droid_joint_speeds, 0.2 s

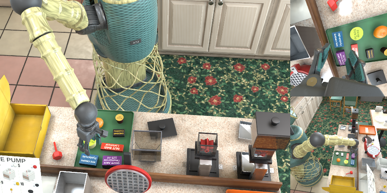R joints 151 27 8 103 139 55 -15, 724 -381 155, 0 -8 -100, -57 82 -7, 60. Torso joints 513. Camera 1559 -380 1555, -57 17 -80, 33 94 -3

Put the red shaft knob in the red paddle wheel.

[0.06, 0.05, -0.34, 0.10, 0.00, -0.21, 0.48, 0.45, 0.006]
